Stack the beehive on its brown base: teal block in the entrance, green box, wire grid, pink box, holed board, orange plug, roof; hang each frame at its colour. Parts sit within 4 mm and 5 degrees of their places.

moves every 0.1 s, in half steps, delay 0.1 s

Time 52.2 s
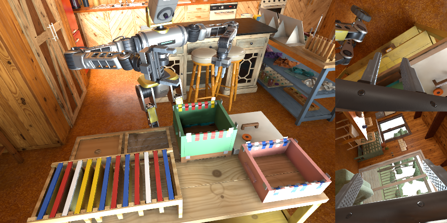C538 R502577396582497443488402487110e393586457 L579652528501600501578500438036e607596593

R376620442592562466500
R378622464584560469500
R384618486575558472500
R392608502566556477500
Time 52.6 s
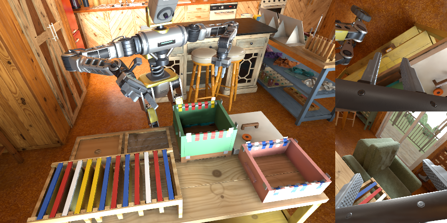C538 R476603384552529420450435443110e386590464 L579652528501600501578500438036e607596593

R404598517559554480500
R415586525552548485500
R426574530543542488500
R439560531535536491500
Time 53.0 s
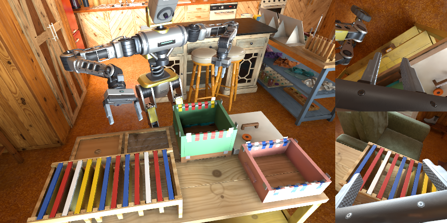C538 R453625388525560424419471449110e380593471 L579652528501600501578500438036e607596593

R453546528528528494500
R467530521518520496500
R480518514512514498500
R492510507
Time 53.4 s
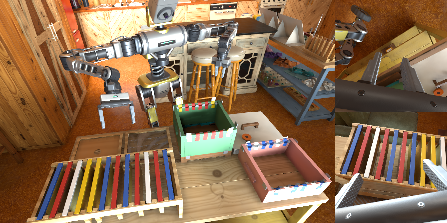C538 R445632393516571431410481460110e378593473 L579652528501600501578500438036e607596593

hold
hold
hold
R490510491500500500460 L518498497
R478524481502502499460 L542498493
